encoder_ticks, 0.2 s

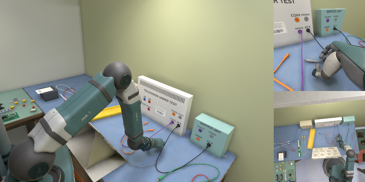R joints -17 51 118 -43 56, 597 207 22, 27 61 -74, 91 -41 0, 12, tips 17 28 106, 18 66 108, 6 43 74. Torso joints 623. Base. Camera 157 -439 720, 39 81 -43, 91 -41 5
1850,2632,3391,1562,2689,12,17,28,106,18,66,108,6,43,74,623,0,0,2048

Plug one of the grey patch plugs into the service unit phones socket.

1843,2629,3362,1619,2639,12,17,28,106,18,66,108,6,43,74,623,0,0,2048
